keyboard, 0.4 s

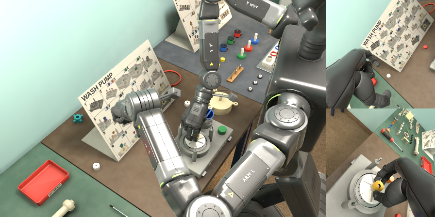R 127 1000 817, 0 100 -1, -52 -1 -86, 18, tips 14 28 124, 24 61 126, 6 62 124, -10 41 57, -22 42 52. L -84 784 675, -1 100 1, 49 1 -87, 41, tips 15 -8 117, 15 -85 118, 6 -43 74, -10 -40 66, -21 -39 59. Base. Camera 1927, 0 72 69, 100 -1 0

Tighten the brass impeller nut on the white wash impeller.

R> s1 e42 x15 thumb 0 1 1 ring 0 2 -2
